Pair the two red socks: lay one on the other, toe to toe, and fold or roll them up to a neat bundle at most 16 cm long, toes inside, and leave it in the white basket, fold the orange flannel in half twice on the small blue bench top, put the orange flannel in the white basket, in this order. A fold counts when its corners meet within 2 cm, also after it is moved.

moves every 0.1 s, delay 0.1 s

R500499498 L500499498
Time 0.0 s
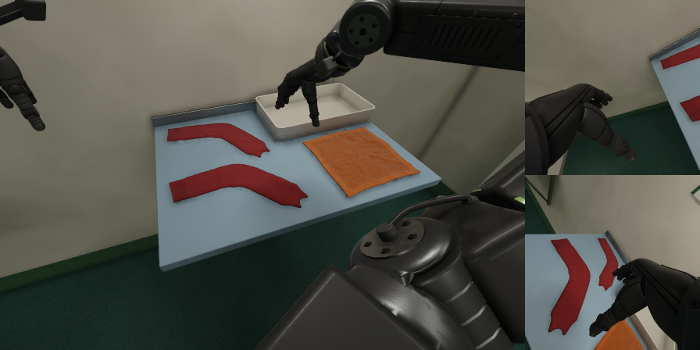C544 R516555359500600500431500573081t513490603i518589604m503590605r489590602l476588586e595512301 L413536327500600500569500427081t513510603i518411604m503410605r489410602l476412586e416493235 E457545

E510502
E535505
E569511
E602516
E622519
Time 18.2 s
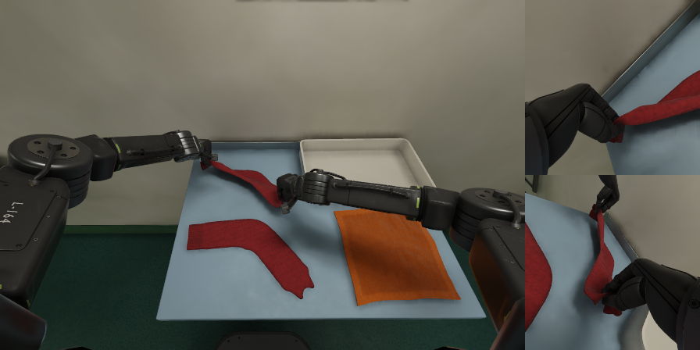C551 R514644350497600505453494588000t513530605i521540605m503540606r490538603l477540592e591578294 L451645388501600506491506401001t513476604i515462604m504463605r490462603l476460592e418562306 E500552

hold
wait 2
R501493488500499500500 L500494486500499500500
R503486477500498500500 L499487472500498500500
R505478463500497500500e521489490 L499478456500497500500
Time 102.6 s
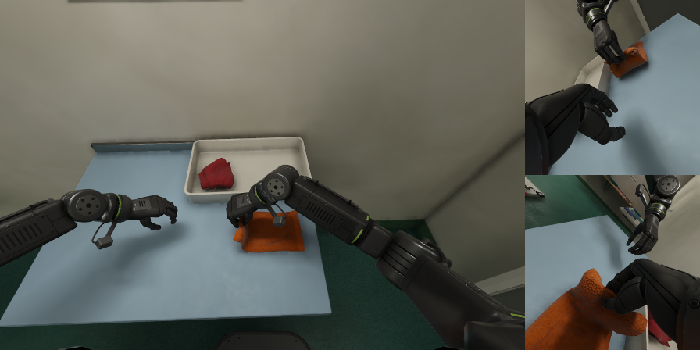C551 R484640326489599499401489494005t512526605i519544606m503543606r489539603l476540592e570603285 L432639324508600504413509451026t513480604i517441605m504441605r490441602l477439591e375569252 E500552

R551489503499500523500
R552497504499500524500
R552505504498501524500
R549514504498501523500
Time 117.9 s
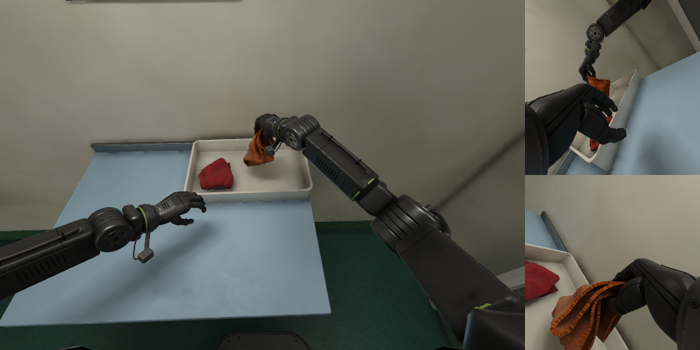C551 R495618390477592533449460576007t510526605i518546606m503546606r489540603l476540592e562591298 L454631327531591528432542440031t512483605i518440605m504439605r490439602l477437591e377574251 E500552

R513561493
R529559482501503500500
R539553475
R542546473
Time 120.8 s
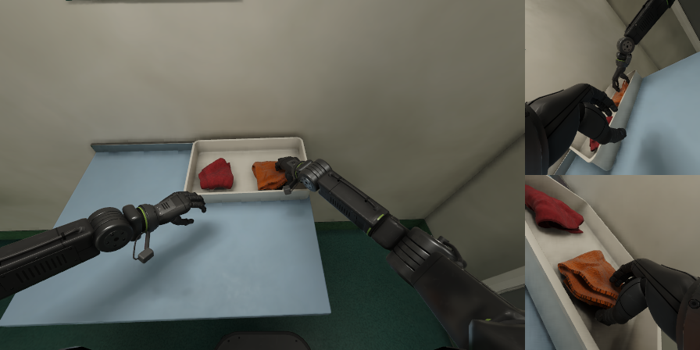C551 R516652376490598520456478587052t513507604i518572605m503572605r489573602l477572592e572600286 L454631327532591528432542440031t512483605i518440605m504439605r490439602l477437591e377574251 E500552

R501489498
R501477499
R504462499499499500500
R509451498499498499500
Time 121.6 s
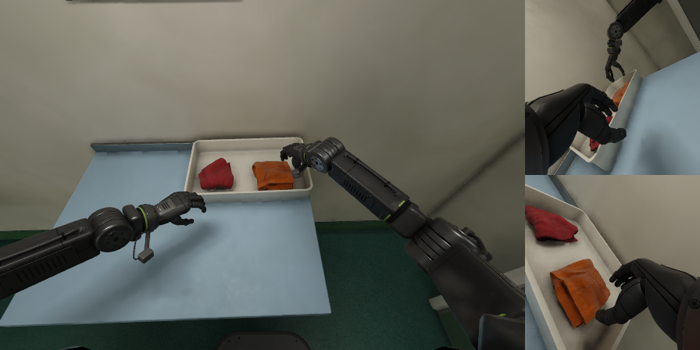C551 R522635375493599514451484586052t513507604i518572605m503572605r489573602l477572592e582594288 L454631327532591528432542440031t512483605i518440605m504439605r490439602l477437591e377574251 E500552

R553484486495486498500
R546488488496488498500
R531492492498491498500
R517495495499495499500
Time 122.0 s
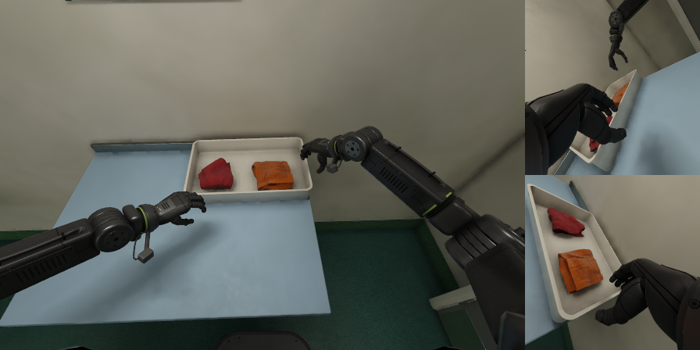C551 R538628370494599508438490578052t513507604i518572605m503572605r489573602l477572592e594587285 L454631327532591528432542440031t512483605i518440605m504439605r490439602l477437591e376574251 E500552

hold
hold
hold
R489502504502503502500t500498501i500502500m500502500r500502500l500504499
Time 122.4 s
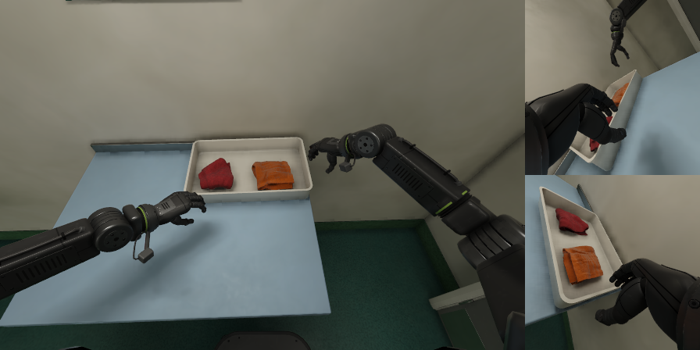C551 R543627369494600507434491575052t513507604i518572605m503572605r489573602l477572592e597585284 L454631327532591528432542440031t512483605i518440605m504439605r490439602l477437591e376574251 E500552

R476506510505505504500t500492501i500508500m500508500r500507500l500508497
R461510516508509507500t500487500i500513500m500513500r500513500l499512495
R453514520511511508500
R452520519512512508500l499506497
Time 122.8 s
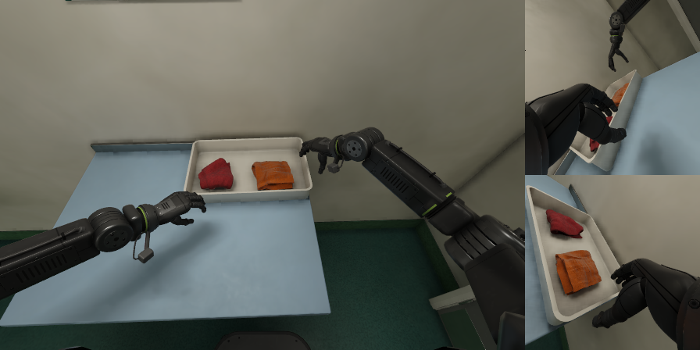C551 R535630373490599512440484578073t513496605i518583606m503582606r489583602l477580590e593588286 L454631327531591528432542440031t512483605i518440605m504439605r490439602l477437591e376574251 E500552

R458526517512511507500
R468531512510509506500l500503499
R479533508508507504500
R489531504505505503500
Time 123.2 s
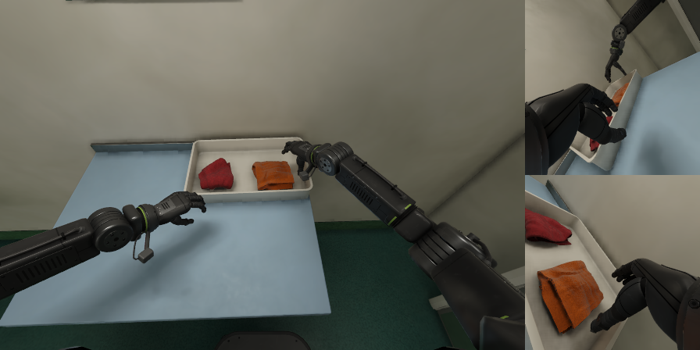C551 R522638379485596525451471582079t513493604i518585605m503585605r489586602l477584588e581596286 L454631327532591528432542440031t512483605i518440605m504439605r490439602l477437591e377574251 E500552

R495526501
R499517499
hold
hold
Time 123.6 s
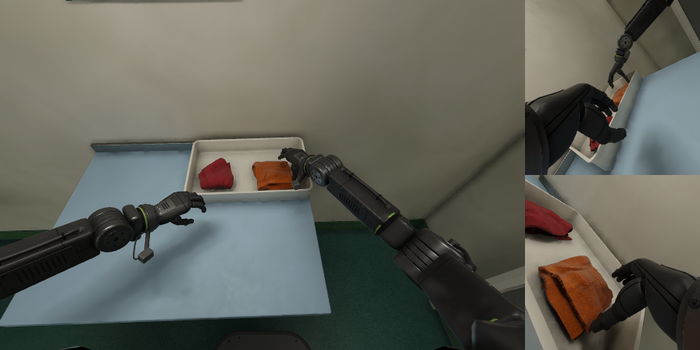C551 R520646380484595528454467583079t513493604i518585605m503585605r489586602l477585587e575600285 L454631327532591528432542440031t512483605i518440605m504439605r490439602l477437591e377574251 E500552

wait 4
R501499499
hold
hold
R501502499
R500505500
R500508500
R500510500
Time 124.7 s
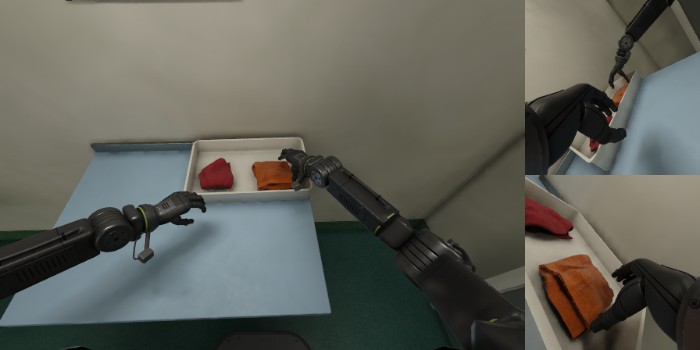C551 R520647380484594528454467583079t513493604i518585605m503585605r489586602l477585587e575600285 L454631327532591528432542440031t512483605i518440605m504439605r490439602l477437591e377574251 E500552

R500510500
R500510499
R500510499
R500509499
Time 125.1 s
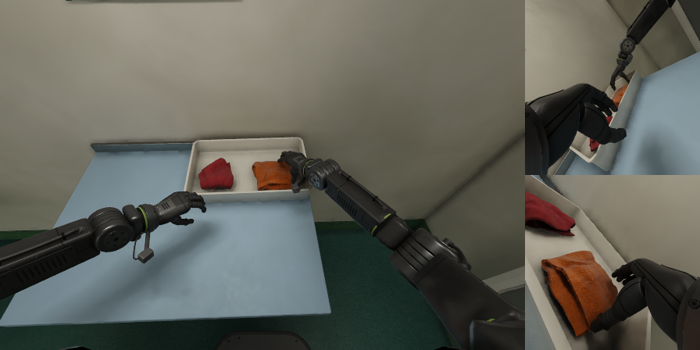C551 R520650381484595528454467583079t513493604i518585605m503585605r489586602l477585587e573600285 L454631327532591528432542440031t512483605i518440605m504439605r490439602l477437591e377574251 E500552

R500507500
hold
hold
hold
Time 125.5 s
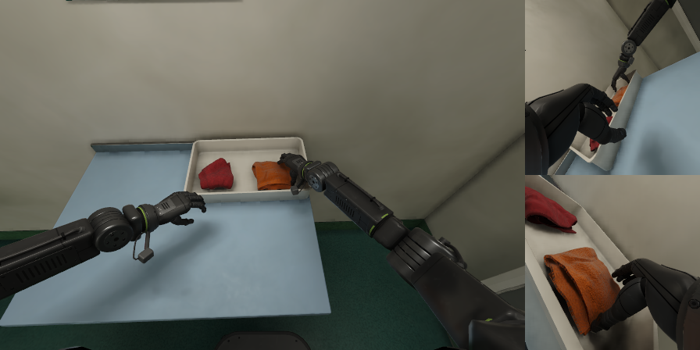C551 R520653381484595528454467583079t513493604i518585605m503585605r489586602l477585587e572601286 L454631327532591528432542440031t512483605i518440605m504439605r490439602l477437591e377574251 E500552

hold
R500491499
R500480498
R501463498
R505450497499499499500
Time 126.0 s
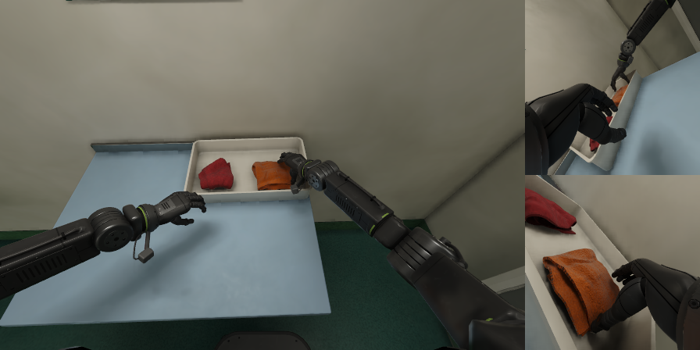C551 R519651381484595528454468583080t512493604i518585605m503585605r489586602l477585587e573600286 L454631327532591528432542440031t512483605i518440605m504439605r490439602l477437591e377574251 E500552

R517445492496496497500e533479505
R530448485492492495500
R543461478489489493500
R550474475487487492500
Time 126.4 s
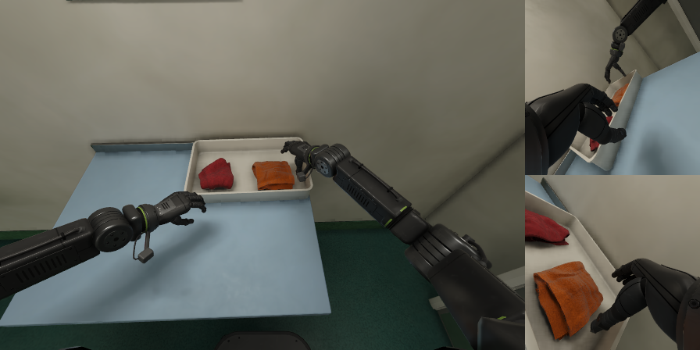C551 R523635379486596525451471582079t513493604i518585605m503585605r489586602l477585587e582596286 L454631327532591528432542440031t512483605i518440605m504439605r490439602l477437591e377574251 E500552

R550484475487487492500
R544489478489488493500
R530493484492491495500
hold
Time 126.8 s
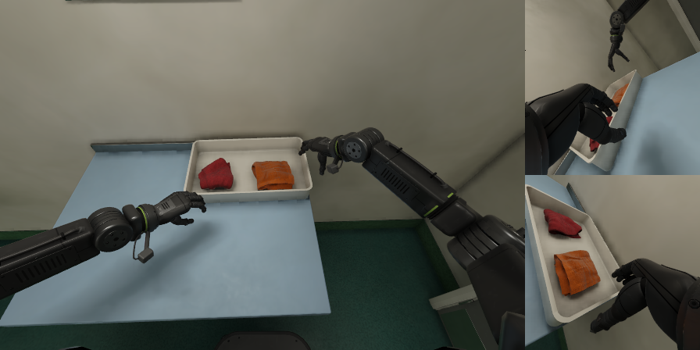C551 R538628371492599511438487577079t513493604i518585605m503585605r489586602l477585587e595586285 L454631327532591528432542440031t512483605i518440605m504439605r490439602l477437591e376574251 E500552

hold
hold
hold
Li500499500
